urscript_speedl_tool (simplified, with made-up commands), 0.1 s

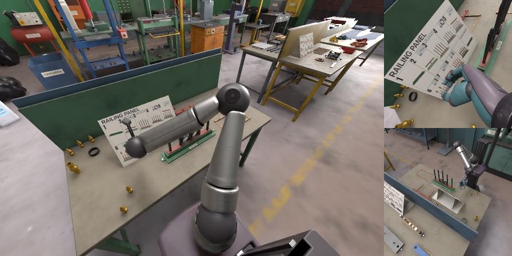R -308 544 431, -80 57 18, 47 42 78, 17, tips 15 31 124, 24 62 125, 7 63 125, -10 40 66, -21 39 59. Base. Head -31 45. Camera 753, 0 71 71, 100 0 0

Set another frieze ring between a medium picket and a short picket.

speedl(in_tool([0.109, -0.084, 0.200, 0.13, -0.55, -0.88]), a=5)
rq_move(210)
set_thumb([0.000, 0.000, 0.000])
set_index([0.000, 0.000, 0.000])
set_middle([0.000, 0.000, 0.000])
set_ring([0.000, 0.000, 0.000])
set_little([0.000, 0.000, 0.000])
set_base([0.000, 0.000, 0.00])
set_head([0.00, 0.00])
